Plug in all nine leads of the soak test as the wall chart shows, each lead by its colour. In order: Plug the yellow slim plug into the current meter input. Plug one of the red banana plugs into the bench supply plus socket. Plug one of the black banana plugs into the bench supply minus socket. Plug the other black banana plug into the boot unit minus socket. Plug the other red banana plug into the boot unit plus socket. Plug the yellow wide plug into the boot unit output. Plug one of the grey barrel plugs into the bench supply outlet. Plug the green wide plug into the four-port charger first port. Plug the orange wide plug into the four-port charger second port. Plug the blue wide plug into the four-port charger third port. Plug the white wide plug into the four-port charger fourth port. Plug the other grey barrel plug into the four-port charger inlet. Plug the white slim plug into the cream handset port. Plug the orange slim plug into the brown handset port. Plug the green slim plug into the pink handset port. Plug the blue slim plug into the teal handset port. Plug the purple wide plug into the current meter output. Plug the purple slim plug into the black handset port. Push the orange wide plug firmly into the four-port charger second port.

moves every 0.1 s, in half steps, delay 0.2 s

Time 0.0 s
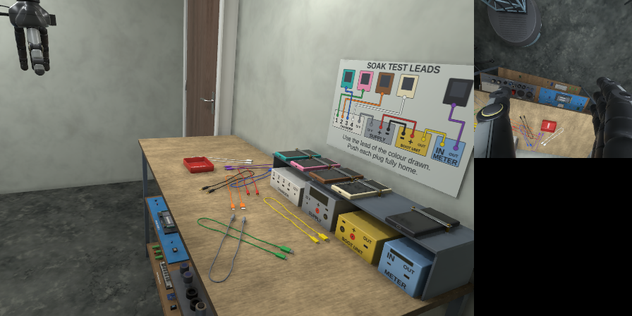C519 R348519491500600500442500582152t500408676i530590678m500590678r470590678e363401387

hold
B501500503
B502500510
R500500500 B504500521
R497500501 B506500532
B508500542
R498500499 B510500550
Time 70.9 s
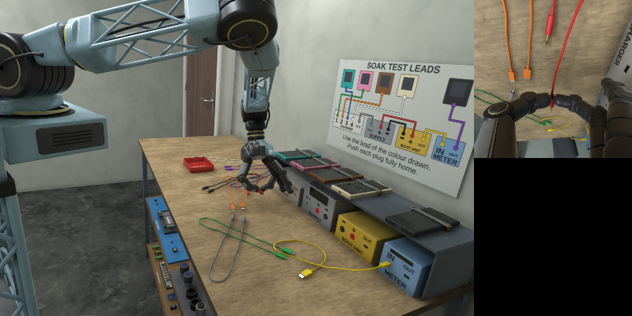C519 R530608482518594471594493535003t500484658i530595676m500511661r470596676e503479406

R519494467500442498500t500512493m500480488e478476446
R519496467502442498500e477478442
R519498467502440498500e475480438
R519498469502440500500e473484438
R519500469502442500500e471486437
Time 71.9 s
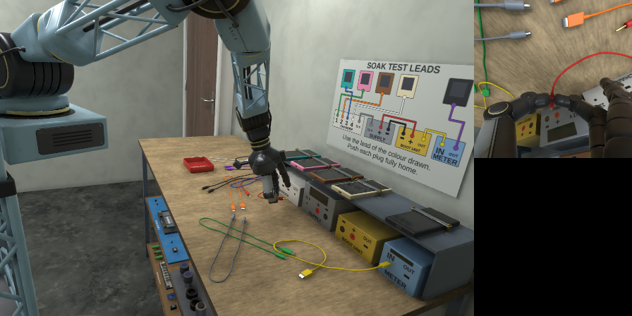C519 R540607467535594503518490598003t500484658i530595676m500511661r470595676e491470379

R523502464504446500500e474442504
R521500468504454500500e481432531
R520500472502462500500e488448529
R520502472502468500500e491472515
R524508476502472500500e497504492
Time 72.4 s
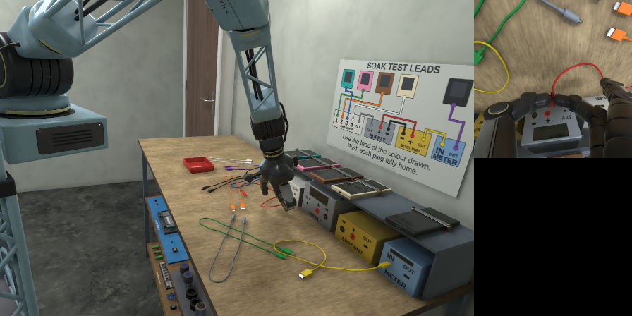C519 R546607458529593521468489594003t500484658i530595676m500511661r470595676e484458377

R527514486500476502500
R538526501500486502500
R547534512
R545530520
R535520517t500511493i500499500m500482488r500499501
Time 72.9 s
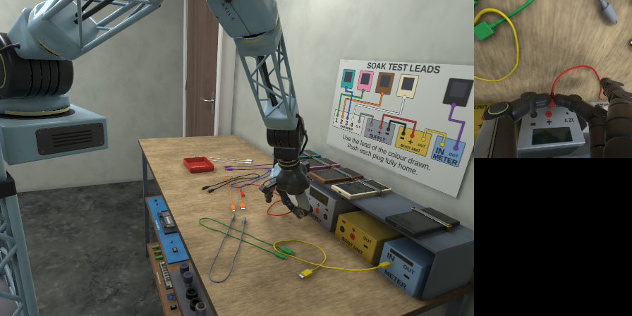C519 R553611455524594526453487587003t500484658i530595676m500511661r470595676e485463374

R519510510500500498500
R508504505t500507496i500498501m500488492r500498501
Rt500505497i500499501m500490494r500499500
hold
R500498500i500501500r500501500
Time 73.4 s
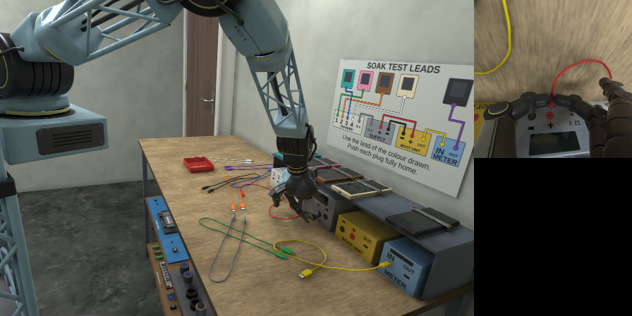C519 R560615458524593526453488587003t500484658i530593677m500511661r470593677e489470376

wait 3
R500500500
hold
hold
R506500502t500507496m500488493
R512500505m500488492
R515500507
R515500507
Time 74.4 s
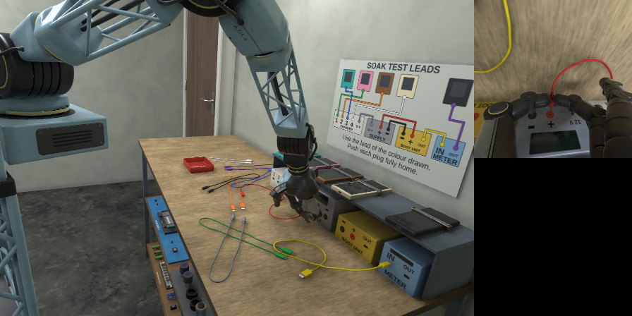C519 R561615459524593526453488587003t500484658i530594677m500510661r470594677e490471377

R513500507
R514502505
R512502505e506516498
R509504507
R509504507
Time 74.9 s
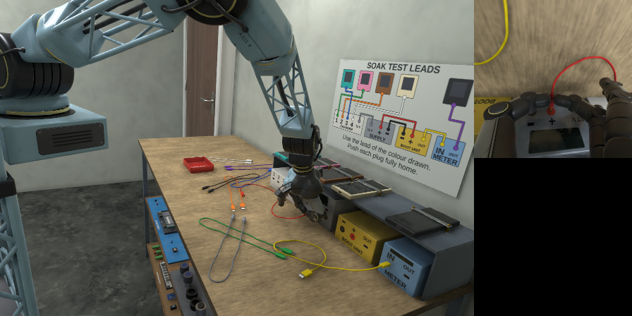C519 R564615460524593526453488587003t500484658i530594677m500510661r470594677e491473377

R507504507
R508502505
R510498505t500509495m500487492
R510496505t500510494m500484490
R512494505t500512493m500482488
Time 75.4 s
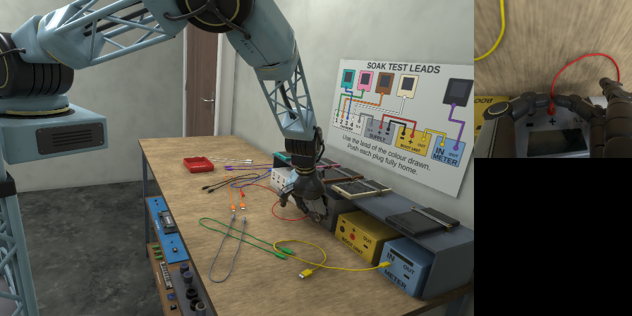C519 R566616461524593526453488587003t500484658i530594677m500511661r470594677e492475377

R512492505t500513492m500480486
R512490505t500514490m500477484
Rt500516489m500475482r500501499
hold
R505496506
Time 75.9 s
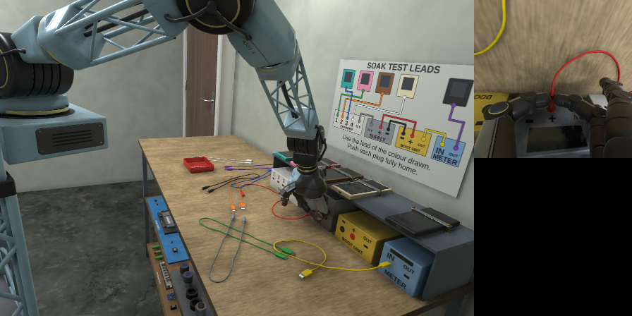C519 R567615462524594526452488587002t500485658i530594677m500510661r470593677e492476377

R505496508
hold
R505496508
hold
hold
R504494502497502508500
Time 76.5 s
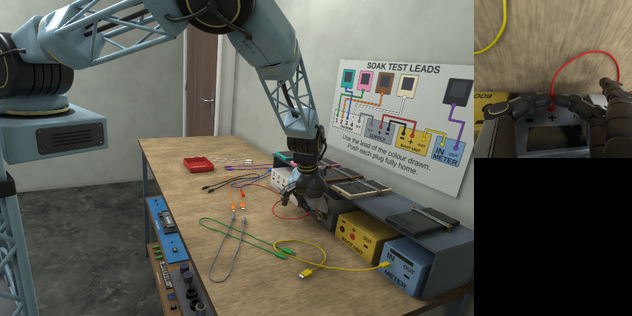C519 R567615462524594526451488587002t500485658i530594677m500510661r470593677e492476378

R504492498493502515500
R504492498493502515500
R504492500495500512500
R506494502
R508496505
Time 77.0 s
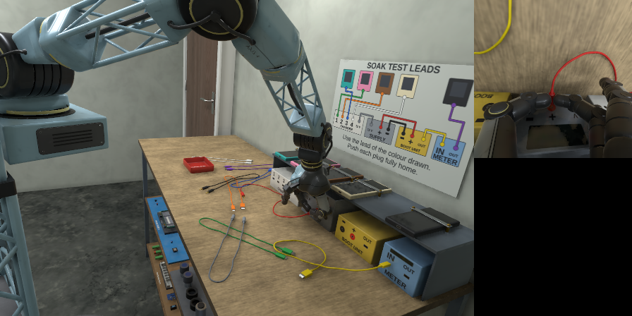C519 R567614462516596522452488587002t500485658i530594677m500510661r470593677e493478378

R510498505
R512498505
hold
hold
hold
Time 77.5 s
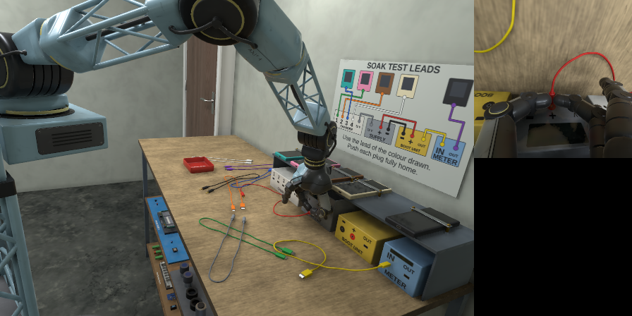C519 R568614462513597522451487586002t500485658i530594677m500510661r470593677e494480378

R508498503t500508495m500486492r500501500
R506498500t500501500m500499500r500499500
R502500498t500499500m500501500r500500499
R500500496r500500499
R490502495504502496500t500498500m500501500r500500501
R482506495509500493500t500498500i500502499m500502500r500500501
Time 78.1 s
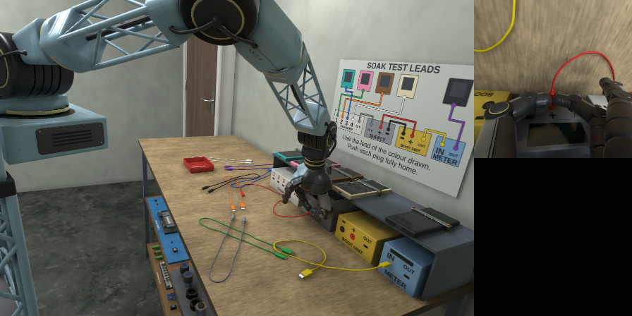C519 R568614462513597522451487586002t500485658i530594677m500511661r470593677e494480378

R482512495509498491500t500495500i500504498m500505499r500504499e488504473
R490516497509498493500i500516491m500505499r500517491e492514475
R496512500506498497500t500498500i500517490r500520489
Ri500516490r500519488
Ri500514490r500515489
